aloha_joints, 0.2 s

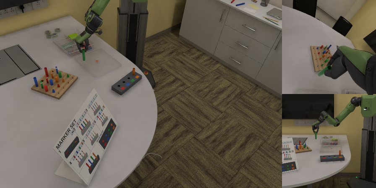R joints 21 36 101 -109 66, 494 -457 234, 0 -1 -100, 25 -97 1, 5, tips 15 31 124, 16 57 126, 7 45 63, -10 43 55. Torso joints 764. Base. Camera 1934 -444 1247, -68 20 -70, 20 98 8
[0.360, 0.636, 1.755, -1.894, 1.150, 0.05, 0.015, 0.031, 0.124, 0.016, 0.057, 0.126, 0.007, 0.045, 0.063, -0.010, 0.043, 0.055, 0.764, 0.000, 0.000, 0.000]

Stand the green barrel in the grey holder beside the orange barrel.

[0.336, 0.563, 1.834, -1.829, 0.991, 0.00, 0.017, 0.045, 0.120, 0.018, 0.044, 0.121, 0.007, 0.045, 0.063, -0.010, 0.042, 0.056, 0.764, 0.000, 0.000, 0.000]
